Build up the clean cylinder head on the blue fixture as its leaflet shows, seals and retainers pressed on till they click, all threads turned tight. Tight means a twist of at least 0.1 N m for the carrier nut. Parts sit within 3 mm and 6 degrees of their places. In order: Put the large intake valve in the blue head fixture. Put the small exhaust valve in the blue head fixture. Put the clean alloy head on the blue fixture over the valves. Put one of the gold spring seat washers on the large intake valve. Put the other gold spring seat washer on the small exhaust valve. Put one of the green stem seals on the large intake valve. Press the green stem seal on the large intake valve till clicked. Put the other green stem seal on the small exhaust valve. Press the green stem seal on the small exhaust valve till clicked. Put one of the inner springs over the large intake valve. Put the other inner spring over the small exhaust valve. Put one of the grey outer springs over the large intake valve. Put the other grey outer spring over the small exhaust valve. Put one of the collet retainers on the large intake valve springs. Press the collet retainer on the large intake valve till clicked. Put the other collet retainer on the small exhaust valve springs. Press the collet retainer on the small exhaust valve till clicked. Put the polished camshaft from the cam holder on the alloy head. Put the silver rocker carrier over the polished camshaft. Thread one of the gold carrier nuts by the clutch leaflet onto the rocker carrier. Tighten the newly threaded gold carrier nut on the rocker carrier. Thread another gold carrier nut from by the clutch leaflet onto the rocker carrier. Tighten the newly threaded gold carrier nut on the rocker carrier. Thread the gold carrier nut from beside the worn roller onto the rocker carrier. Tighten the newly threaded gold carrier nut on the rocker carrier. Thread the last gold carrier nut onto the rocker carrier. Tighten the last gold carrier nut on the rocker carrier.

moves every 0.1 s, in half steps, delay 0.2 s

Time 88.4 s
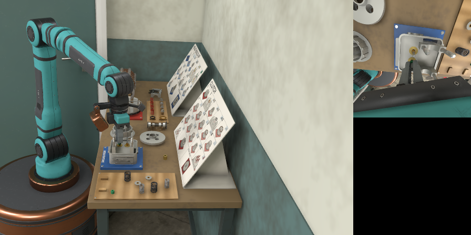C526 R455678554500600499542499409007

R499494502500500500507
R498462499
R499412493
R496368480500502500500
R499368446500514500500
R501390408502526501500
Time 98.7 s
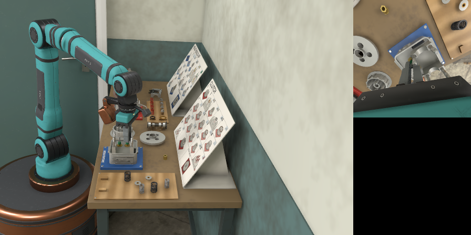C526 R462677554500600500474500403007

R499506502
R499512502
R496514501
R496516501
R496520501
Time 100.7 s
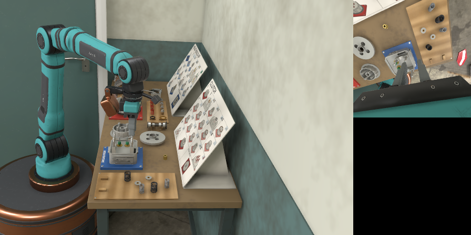C526 R471657528500600501505501400027

R544528365498446500500
R535552391498458500500
R526572420498474499500
R514590450
R506598474
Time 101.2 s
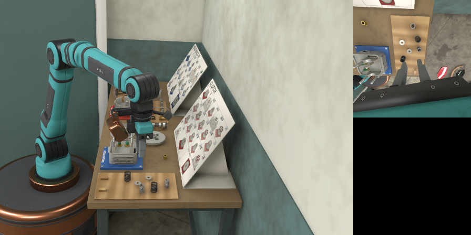C526 R480664502499600501537501407027

R502586490
R499566497
R498538499
R497518501
hold
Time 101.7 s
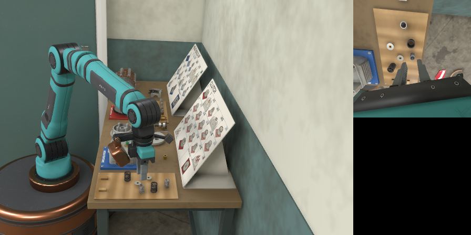C526 R481680499499600500539501408027

hold
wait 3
R501518503
R502538501499498497500
R502552501
R500546500
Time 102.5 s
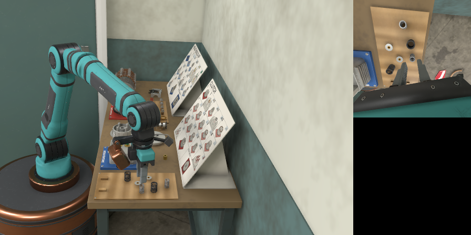C526 R481682499499600500539500408027

R499530502
hold
hold
hold
hold
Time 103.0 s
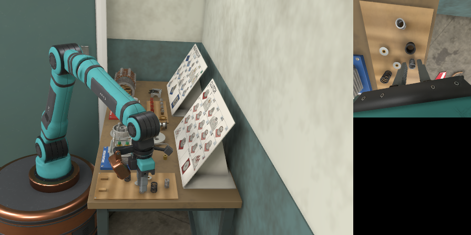C526 R482690499500600500540500408027

R497496501500500500486
hold
hold
hold
R497482501500500500497
R497454501
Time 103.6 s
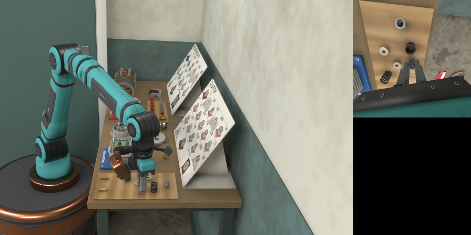C526 R482690499500600500540500408015

R497414503
R495376507
R487360525
R473360552
R456386588
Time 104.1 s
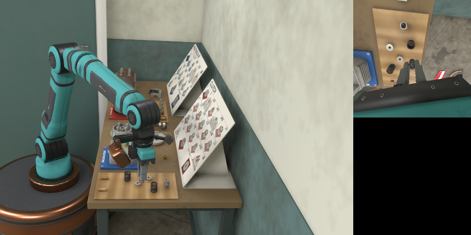C526 R481674499500600500540500408015

R440422618500498500500
R430460637
R426484646
R423494650502498501500
R425496651502496501500
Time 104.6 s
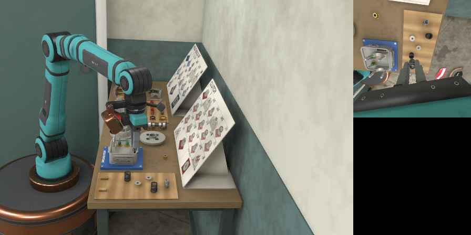C526 R470659522500600500540499408015

R426498647
R431500638
R445508611500498500500
R464522569
R482528534
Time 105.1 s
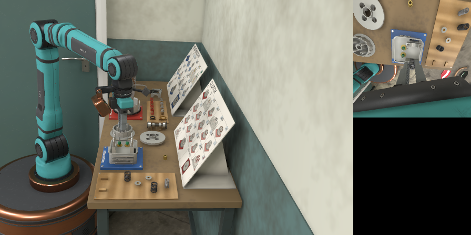C526 R456659550500600500542500409015

R493522510
hold
hold
hold
hold
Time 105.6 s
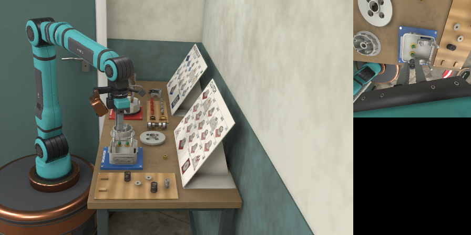C526 R454663554500600500542500409015

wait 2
R499510502
R499522502
R502532501
R500534500
R500536500
R497536501
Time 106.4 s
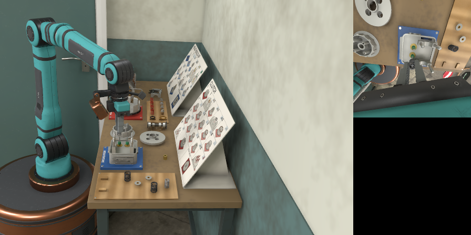C526 R455668554500600500542500409015

R497536501
R497534501
R499532502
R499528502
R499518502
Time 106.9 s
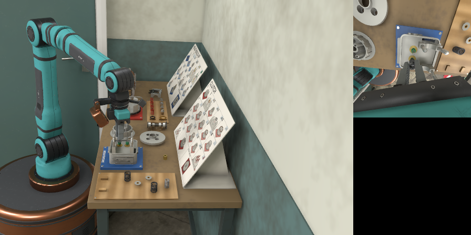C526 R455675554500600500542500409015

hold
hold
hold
R496498503500500500512
hold
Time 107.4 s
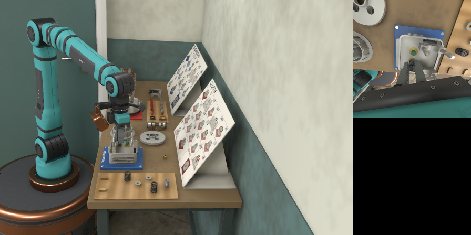C526 R455678554500600500542500409015

hold
R497496501
R497492501
R498470499
R502442496
R518412480500506500500
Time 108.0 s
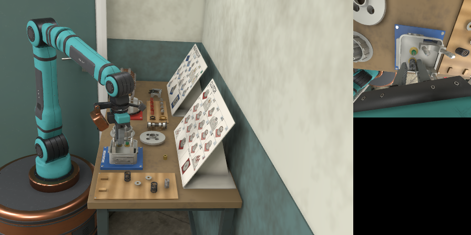C526 R455677554500600500542500409027

R540398461500512500500
R569416433500524500500
R591444411500532500500
R606474396500538500500
R612490391500540500500
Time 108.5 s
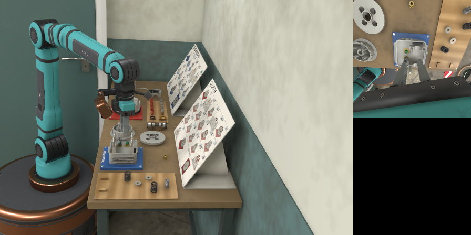C526 R464661545500600500533500405027

R613498389500540500500
R613500390500540498500
R612508391500540498500
R606518395500540498500
R591540411498534500500
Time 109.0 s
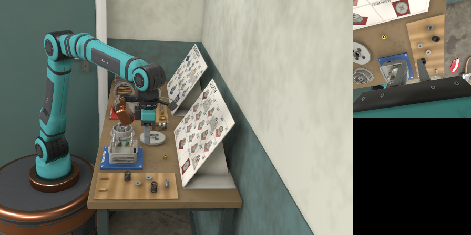C526 R487660523499600501505501400027

R572560430498526500500
R548580455
R528588473500508498500
R513580487
R504562496
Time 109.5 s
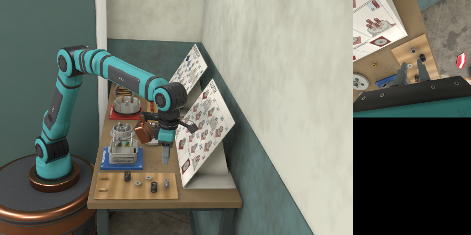C526 R501672509499600500488500401027

R498536500
hold
hold
R498498500
hold
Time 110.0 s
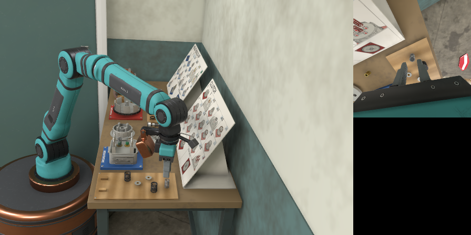C526 R502681508500600501488501401027

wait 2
R500518500498500500500
R502538500
R502550500
R500546500
R498528502
R498512502
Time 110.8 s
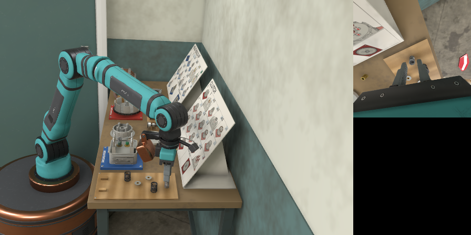C526 R503687508500600500488500401027

R498502502
hold
hold
R498498500500500500486
hold
